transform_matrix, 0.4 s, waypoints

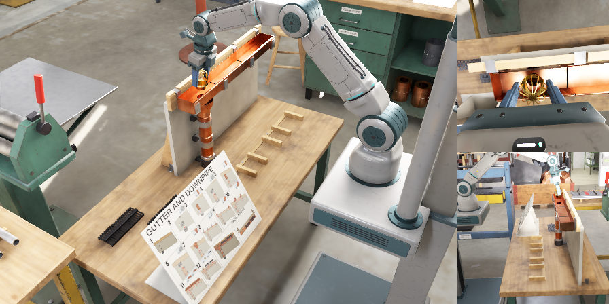R 719 -49 402, 19 0 -98, -1 -100 0, 56. Base. Camera -125 1073 1211, 42 -64 -64, -85 -52 -4
matrix: 0.982 -0.010 0.191 0.719 -0.010 -1.000 -0.003 -0.049 0.191 0.002 -0.982 0.402; gripper: 0.056
base: 0.000 0.000 0.000

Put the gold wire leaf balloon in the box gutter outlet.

matrix: 0.981 -0.011 0.194 0.720 -0.010 -1.000 -0.002 -0.049 0.194 0.000 -0.981 0.398; gripper: 0.044
